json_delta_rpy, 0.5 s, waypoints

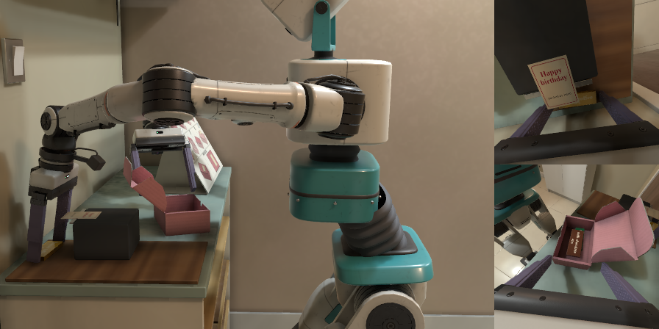R 451 -100 71, -29 55 -79, 89 46 0, 122. L 622 229 23, 17 0 -99, -2 100 0, 110. Base. Camera 104 1290 412, 10 -98 -19, -99 -10 1

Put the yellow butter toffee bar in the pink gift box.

{"left": {"position": {"x": -0.1, "y": -0.1, "z": 0.8}, "grip": 0.79}}
